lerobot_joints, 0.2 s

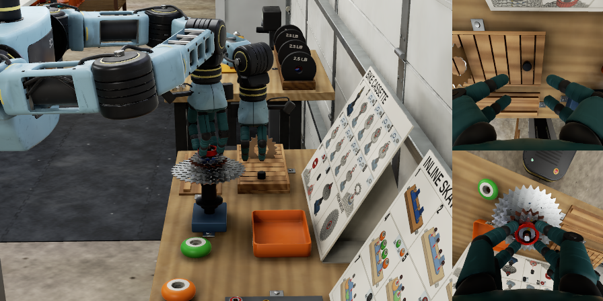R joints 97 27 -89 100 -84 93 142, 443 -51 168, 0 0 -100, -36 93 0, 24, tips 18 -21 131, 19 19 131, -19 18 131, -19 -19 131. L joints 87 28 -93 80 -91 85 -38, 537 120 80, 0 0 -100, 0 -100 0, 51, tips 18 33 117, 19 -34 117, -19 -33 117, -19 33 117. Torso joints 705. Base. Camera 502 -1459 682, -1 94 -35, 100 1 -2
{"right_j1.pos": 96.6, "right_j2.pos": 26.7, "right_j3.pos": -89.4, "right_j4.pos": 99.8, "right_j5.pos": -83.6, "right_j6.pos": 92.5, "right_j7.pos": 142.5, "right_grip.pos": 21, "right_thumb_x.pos": 18.4, "right_thumb_y.pos": -21.1, "right_thumb_z.pos": 131.0, "right_index_x.pos": 18.6, "right_index_y.pos": 19.0, "right_index_z.pos": 130.9, "right_middle_x.pos": -18.6, "right_middle_y.pos": 18.2, "right_middle_z.pos": 130.7, "right_ring_x.pos": -18.6, "right_ring_y.pos": -19.2, "right_ring_z.pos": 131.1, "left_j1.pos": 87.4, "left_j2.pos": 28.1, "left_j3.pos": -93.5, "left_j4.pos": 79.9, "left_j5.pos": -91.5, "left_j6.pos": 84.9, "left_j7.pos": -38.1, "left_grip.pos": 45, "left_thumb_x.pos": 18.3, "left_thumb_y.pos": 33.2, "left_thumb_z.pos": 116.8, "left_index_x.pos": 18.6, "left_index_y.pos": -33.8, "left_index_z.pos": 116.8, "left_middle_x.pos": -18.6, "left_middle_y.pos": -33.4, "left_middle_z.pos": 116.5, "left_ring_x.pos": -18.6, "left_ring_y.pos": 33.4, "left_ring_z.pos": 116.5, "t1.pos": 704.9, "forward.pos": 0.0, "left.pos": 0.0, "turn_left.pos": 0.0}

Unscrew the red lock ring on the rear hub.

{"right_j1.pos": 96.7, "right_j2.pos": 26.6, "right_j3.pos": -89.4, "right_j4.pos": 99.8, "right_j5.pos": -83.6, "right_j6.pos": 92.5, "right_j7.pos": 142.4, "right_grip.pos": 5, "right_thumb_x.pos": 18.5, "right_thumb_y.pos": -13.5, "right_thumb_z.pos": 128.8, "right_index_x.pos": 18.6, "right_index_y.pos": 9.6, "right_index_z.pos": 127.7, "right_middle_x.pos": -18.6, "right_middle_y.pos": 9.7, "right_middle_z.pos": 127.7, "right_ring_x.pos": -18.6, "right_ring_y.pos": -9.9, "right_ring_z.pos": 127.9, "left_j1.pos": 87.4, "left_j2.pos": 28.2, "left_j3.pos": -93.5, "left_j4.pos": 79.9, "left_j5.pos": -91.5, "left_j6.pos": 84.9, "left_j7.pos": -38.1, "left_grip.pos": 45, "left_thumb_x.pos": 18.3, "left_thumb_y.pos": 33.2, "left_thumb_z.pos": 116.9, "left_index_x.pos": 18.6, "left_index_y.pos": -33.6, "left_index_z.pos": 116.2, "left_middle_x.pos": -18.6, "left_middle_y.pos": -33.7, "left_middle_z.pos": 116.4, "left_ring_x.pos": -18.6, "left_ring_y.pos": 33.8, "left_ring_z.pos": 116.4, "t1.pos": 704.9, "forward.pos": 0.0, "left.pos": 0.1, "turn_left.pos": 0.0}
